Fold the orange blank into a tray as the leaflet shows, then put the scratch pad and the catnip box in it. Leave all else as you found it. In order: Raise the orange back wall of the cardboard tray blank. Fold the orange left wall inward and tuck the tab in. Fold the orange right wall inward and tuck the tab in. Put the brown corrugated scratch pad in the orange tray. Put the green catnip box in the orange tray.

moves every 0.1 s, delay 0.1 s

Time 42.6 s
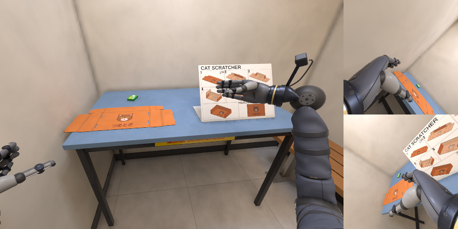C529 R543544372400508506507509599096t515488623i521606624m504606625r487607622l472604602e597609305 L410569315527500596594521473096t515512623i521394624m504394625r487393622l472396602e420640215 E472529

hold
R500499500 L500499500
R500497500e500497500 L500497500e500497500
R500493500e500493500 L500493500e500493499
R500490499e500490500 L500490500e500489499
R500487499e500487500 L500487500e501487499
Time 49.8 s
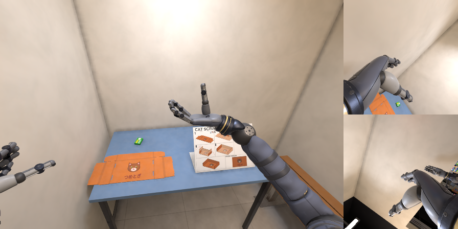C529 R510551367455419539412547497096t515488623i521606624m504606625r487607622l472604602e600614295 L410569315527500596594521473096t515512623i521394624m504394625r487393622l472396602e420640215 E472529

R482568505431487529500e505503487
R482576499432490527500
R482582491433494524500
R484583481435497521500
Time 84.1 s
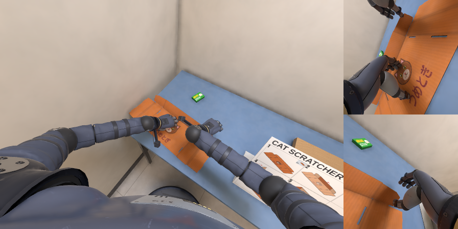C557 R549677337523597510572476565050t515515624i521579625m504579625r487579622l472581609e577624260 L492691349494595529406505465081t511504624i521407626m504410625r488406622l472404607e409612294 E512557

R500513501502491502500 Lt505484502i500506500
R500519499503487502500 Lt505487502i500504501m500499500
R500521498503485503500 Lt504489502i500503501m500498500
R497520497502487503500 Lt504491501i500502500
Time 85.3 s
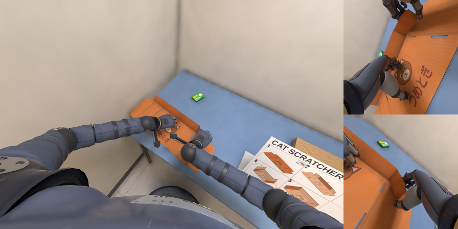C557 R533684326513598516560479577050t515515624i521579625m504579625r487579622l472581609e578627252 L492691349494595529406505465082t510505623i521408625m504408625r488406622l472404607e409612294 E512557

R474495518498502501500 Lt505489502i500502500
R478497524498502502500i501499500 Lt505490502
R484500529498502502500 Lt505491502i500501501m500499500
R490503531498502502500 Lt505492502
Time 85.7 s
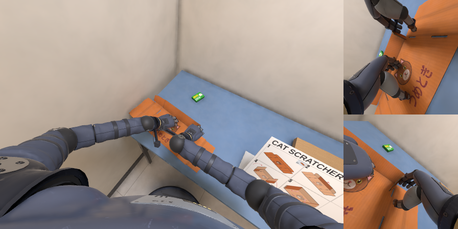C557 R523681333511599513563483576049t515515624i520578625m504579625r487579622l472581609e567628258 L492691349494595529406505465082t510505623i521408625m504408625r488406622l472404607e409612294 E512557

R497507532498502502500 Lt505493501
R499507522 Lt505489502i500502500
R496501502499501501500 Lt505484502i500505500m500502500
R491495486i500502500e502503494 L495513503i500504500
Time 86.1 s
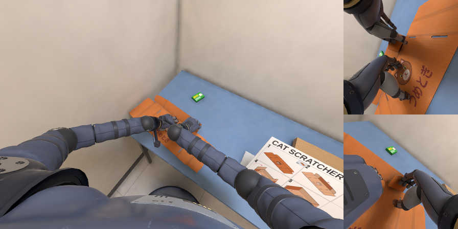C557 R521683342509599510565486575049t515515624i521577625m504579625r487579622l472581609e560625265 L492691349494595529406505465083t511505623i521408626m504408625r488406622l472404607e409612294 E512557

R490493479 L495510503t504489502i500501500m500499500r500499500
R491494481 L495505503t504495501i500498500m500496500r500498500l500499499
R493496485 L496499503t504498501i500497500m500495500r500498500
R495498486 L492493507t503492500i500508500m500509500r500508500l500506502
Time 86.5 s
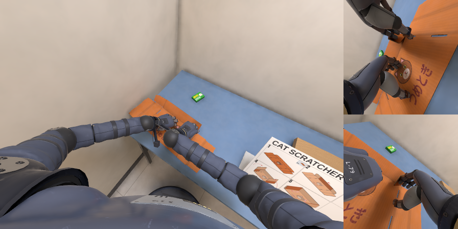C557 R517679333509599511566486574049t515515624i521579625m504579625r487579622l472581609e560627261 L491691348493596529406503465080t513502624i521406625m504406625r488405622l473405607e408611293 E512557

R495499483 L483487515t502488500i500512500m500512500r500512500l500513502
R494498481 L474481522500499499500m500512500r500512500l499507501
R492499482500499501500 L471477528500498498500t500490500m500505500r500505500
R491501490500497502500 L474476528499495497500t500496500i500505500m500505500r500505500l499502499
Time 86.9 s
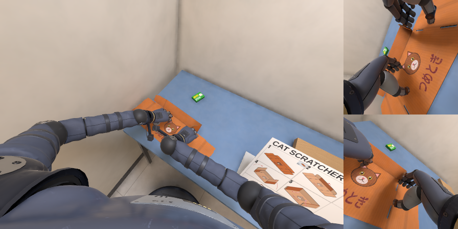C557 R515679326509599510566487574049t515515624i521579625m504579625r487579622l472581609e561629256 L484686353494596529407504464060t515491624i521416625m504417625r488415622l473417610e403605295 E512557

R489504499499495504500 L482480521498489495500t500496500m500503500r500504500l500503500
R487504506499493505500e502498505 L490484513498485494500t500495500
R487503508499493506500e502497507 L493487509498483493500t501477496i500511498m500507498
R488504507499493506500 L494488509498483493500t500496500i500503500m500502500
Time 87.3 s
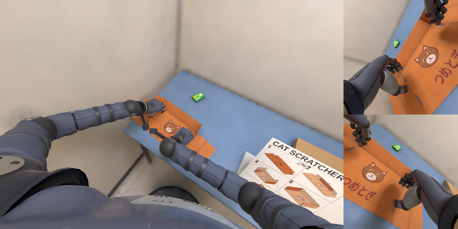C557 R510680324503599510561490579049t515515624i521579625m504579625r487579622l472581609e561629255 L476677362496596526413510451050t515486624i521421625m504421625r488420622l472419609e398600296 E512557

R487505507499493506500 L495490508499484493500t500505500i500498500m500499500
R487505508499493505500 L496491508500484492500
R488505508499494505500 L496491508500483492500
R490508507499495505500 L496491510500483493500
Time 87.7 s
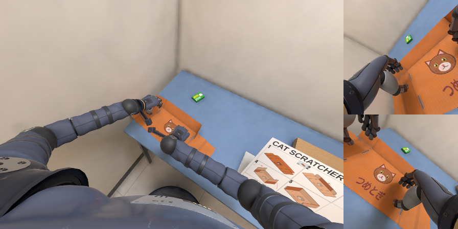C557 R503682328493599508552497585049t515515624i521579625m504579625r487579622l472581609e561628257 L474672367502597524432519429047t515484624i521422625m504422625r488420622l472419609e397605290 E512557

R492510505500496504500 L497491513501484493500
R495512503500497503500 L500495522502487494500
R498514501 L502504536501493497500
R499515500 L506513546e528498530
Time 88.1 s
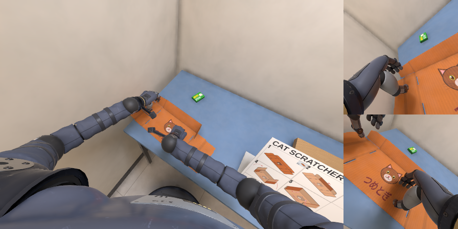C557 R500686330488599506547500588049t515515624i521579625m504579625r487579622l472581609e560628258 L473669375506596526450525417048t515485624i521421625m504421625r488421622l472419609e401611286 E512557

R500515500 L508518548e533494534
R500513500 L509518540e533494530
R500510499 L507514529e527495522
R500511498 L504509518e519497514
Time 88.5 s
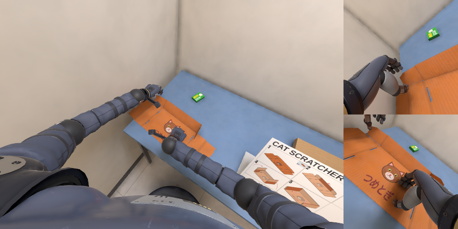C557 R500691330488599507547499588049t515515624i521579625m504577624r487579622l472581609e559628257 L476676393506597525451525417048t515485624i521421625m504421625r488421622l472419609e414610299 E512557

R500511498 L501505509501499500500e509499506
Rm501502502 Le502500501
L500503501500500500500
Rt501500500
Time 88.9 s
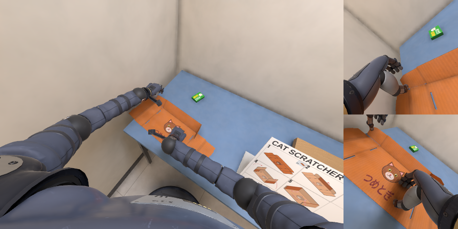C557 R500691331488599507547499588048t515515624i521579625m504578624r487579622l472581609e558628258 L477678397506596526452526416048t515485624i521421625m504421625r488421622l472419609e419609303 E512557

Rm501503503
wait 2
L499502503
Rt501500501m501504504
hold
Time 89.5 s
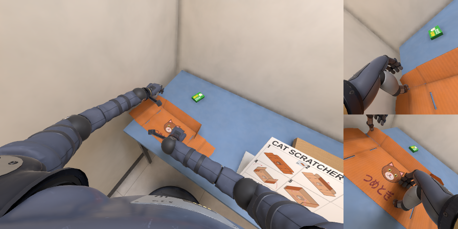C557 R500691331488599508548499588049t515515624i521579625m504578624r488579622l472581609e558628259 L477678397506596526451526417048t515485624i521421625m504421625r488421622l472419609e419609304 E512557

Rm501505504
hold
L500503502
Rt501500500m501506503 L502514504497502499500
L503527505495504499500
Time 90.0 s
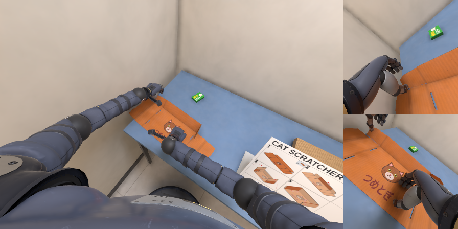C557 R500691331489599508548498588048t515515625i521579625m504577625r488579622l472581609e558628259 L477678397506596526451526417048t515485624i521421625m504421625r488421622l472419609e420609304 E512557

Rm501507503 L496527502
L488521493
L482510484499501499500
Rm501508503 L480497481498503499500
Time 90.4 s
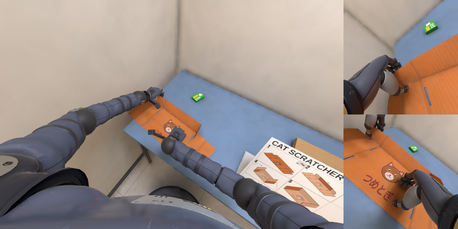C557 R500691331488599508548498588048t515515625i521579625m504577625r488579622l472581609e558628258 L475688396508597522449523417048t515485624i521421625m504421625r488420622l472419609e423606307 E512557

L483491479497503500500
Rm500508503 L489490476497504501500
L498490475497504500500i500502500
Rt501499499 L505490476497504500500
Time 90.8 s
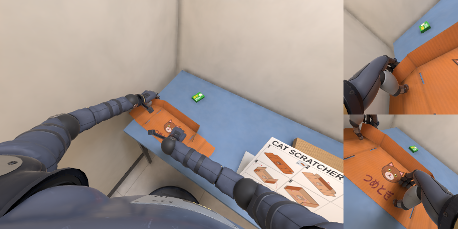C557 R500691331489599508548498588048t515515625i521579625m504578625r488579622l472581609e558628258 L469685386509598519445521419049t515485624i521420625m504421625r488421622l472419609e410605302 E512557

Rm501509503 L513493478497504500500i500502500
L519496481497505500500
Rt501499500m501509504 L525499487497505500500i500502500
L528502493498504501500
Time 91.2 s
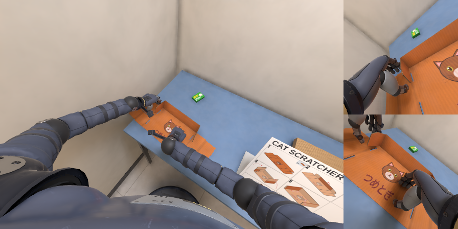C557 R500691331489599508548498588049t515515624i521579625m504578624r488579622l472581609e558628259 L474681376509598515440517422049t515485624i521421625m504421625r488421622l472419609e405605298 E512557

Rt500499501 L529506499498504501500
L527509504497504500500
Rm501510504 L514501506i501499501
L497488503499501500500
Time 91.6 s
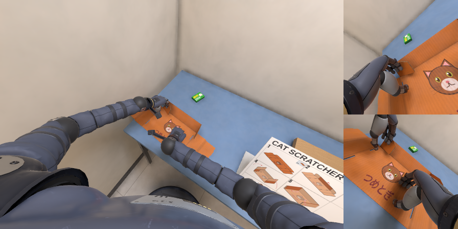C557 R500691331489599509548498588049t516515624i521579625m504578625r488579622l472581609e558628259 L486683374509599511435514425048t515485624i521423625m504421625r488421622l472419609e412607301 E512557

L485474502
L483466502t500502500i500497500m500498500r500498500l500498500
L497476509495502500500t500503500i500496499m500497500r500497500l500497500
Rt499496500i500502500m501513504r500502500l500502500 L516493518490505501500
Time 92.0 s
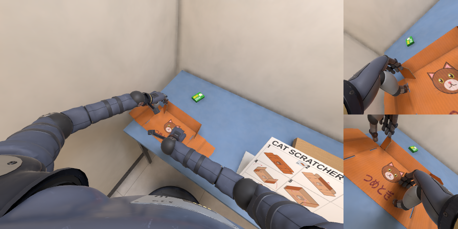C557 R500691331489599508548498588048t516515624i521579625m504578625r488579622l472581609e558628259 L482673375509599510435514426049t515485624i521422626m504421625r488420622l472418609e406602302 E512557

R501507500 L530505525487507502500
R501501500m501513503 L533511526486507502500
R501490501t500499500e507499503 L526518518489505501500
R501478500t500499500i500502500m501512501r500502500l500502500e509498504 L515525509494503501500
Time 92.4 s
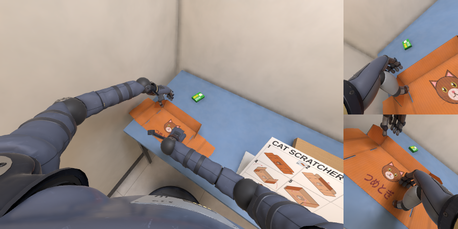C557 R500690330488599508548499588055t515512624i521580625m505583627r487581622l472583609e558628258 L492673382507599492428500430054t515488624i521418625m504418625r488418622l472416609e421597313 E512557

R500468500t500496500i500505500m500501498r500505500l501503500e508497504 L505529502498501501500
R501467499m499495497l501502500e507497504 L500530499
R508475502499500500500m499493498l501502500 L498528499
R517486507498500501500l500502500 L499524499t500497500i500503500m500502500r500503500l500502500
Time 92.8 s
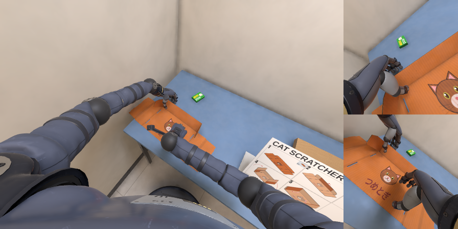C557 R500679330488599507547500588063t515509625i521584625m505590626r487585622l473586609e562627259 L496684384506599486426495433054t515488624i521418625m504418625r488418622l472416609e438601314 E512557

R525492510498501501500m500498500 L500515500t500494500i500505500m500505500r500505500l500505500
R529492510498502501500 L499507499r500505500
R529491510497502501500 L498501498t500496500i500505500m500505500r500505500l500504500
R529491510497502502500 L496501497t500497500i500504500m500504500r500505500l500505500
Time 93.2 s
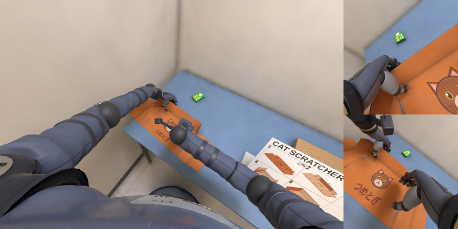C557 R510673333486599504549503587063t515508625i521585625m504586626r487586622l473588609e568626259 L495691383507599487426496432046t515483624i521423625m504422625r488422622l472420609e444603313 E512557

R530491510497503502500e520494503 L496501497500500499500t500497500i500504500m500504500r500505500
R531492510497504502500e519493503 L497501497501500498500t500497500i500504500m500504500r500505500l500505500
R531492510497505502500e517493502 L498501497502500498500t500497500i500504500m500504500r500505500l500505500
R531492509497505502500e516494502 L497501497502500498500t500497500i500504500m500504500r500505500l500505500
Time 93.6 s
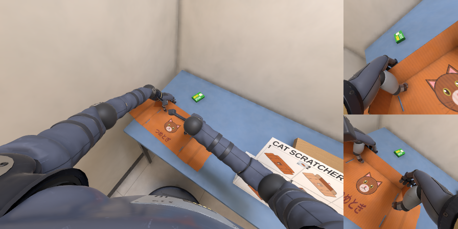C557 R523670338484599500552508585063t515508625i521585625m504586626r487586622l473588609e577624261 L494691382508599488426497432038t515480624i521427625m504427625r488428622l472425609e440604312 E512557

R531492508496506502500 L496501497502500498500t500497500i500504500m500504500r500505500l500505500
R532493507495506503500 L497501497502500497500t500497500i500499500m500504500r500505500l500505500
R531494506495507503500 L496501497502500497500t500497500m500504500r500505500l500505500
R531495505496509503500 L496501496502500497500m500504500r500505500l500506500
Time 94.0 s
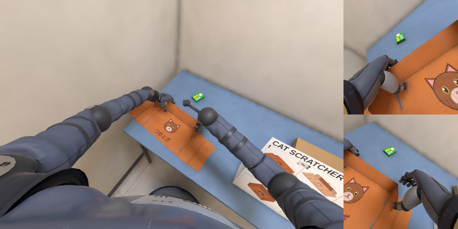C557 R536666341480598496559515579063t515508625i521585625m504586626r487586622l473588609e584621261 L493691381511599491426502432030t515476624i521431625m504432625r488434622l472432609e436606310 E512557

R529496502496509504500 L496502496502500497500t499497500m500504500r500505500l500506500
R526498499495509505500 L496502497503500498500t500497500i499500500m500504500r500505500l500506500
R522500498495509504500 L496502497503500498500i499500500m500504500r500505500l501506500
R519501497495509504500e507497498 L496502496502500497500t500497500m500504500r500506500l501506500
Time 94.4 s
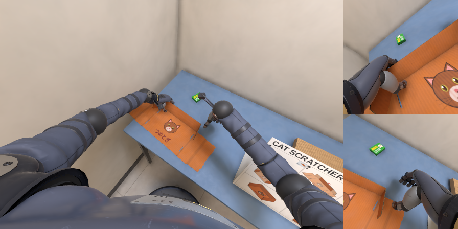C557 R548664342473596493567524570063t515508625i521585625m504586626r487586622l473588609e588620260 L492690381515599494427507432025t515473624i521428625m504437625r488440622l472439609e432607308 E512557

R516501496495509504500e506497499 L496502496502500497500m500504500r500501500l500506500
R515501496495509503500 L496502497502500497500t500497500m500504500r500499500l500501500
R513502496495509503500 L497503497502500498500t499497500i500499500m500504500
R512503496495510503500 Lt499497500m500504500l501499499
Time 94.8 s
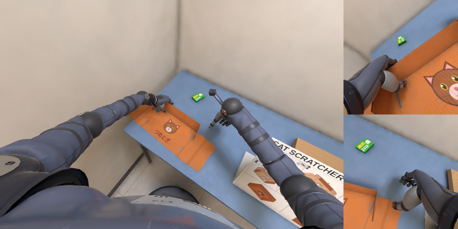C557 R555665340466594490575533558063t515508625i521585625m504586626r487586622l473588609e590619259 L491690380518598497427512433020t516470624i521428625m504442625r488443622l472444610e429609306 E512557

R511503496494510503500 L498503498t499497501m499500500
R509504496494509503500 L499503499500500499500t499497500
R508504496495509503500 L499503499t499496500m500500499
R507505495495509503500 L499503499t499495500
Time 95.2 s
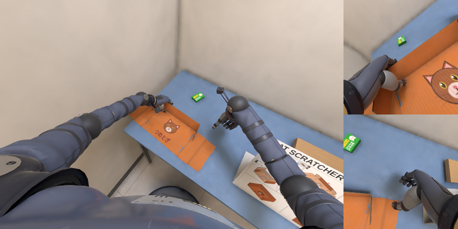C557 R559666339461591488580540545063t515508625i521585625m504586626r487586622l473588609e590619259 L490690379519598498427513433018t516467624i521427625m504442626r488442622l472442609e427610305 E512557

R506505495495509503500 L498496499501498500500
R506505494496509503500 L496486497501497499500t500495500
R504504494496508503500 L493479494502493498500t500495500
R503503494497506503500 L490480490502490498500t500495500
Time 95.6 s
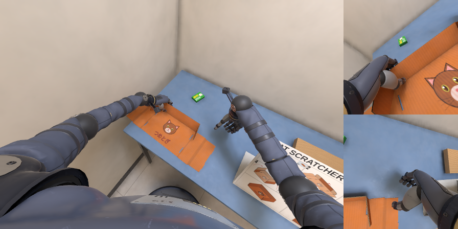C557 R563668336454588487583547529063t515508625i521585625m504586626r487586622l473588609e589620258 L489688378520598500428514432013t515463625i521427625m504443625r488442622l472443609e423609304 E512557

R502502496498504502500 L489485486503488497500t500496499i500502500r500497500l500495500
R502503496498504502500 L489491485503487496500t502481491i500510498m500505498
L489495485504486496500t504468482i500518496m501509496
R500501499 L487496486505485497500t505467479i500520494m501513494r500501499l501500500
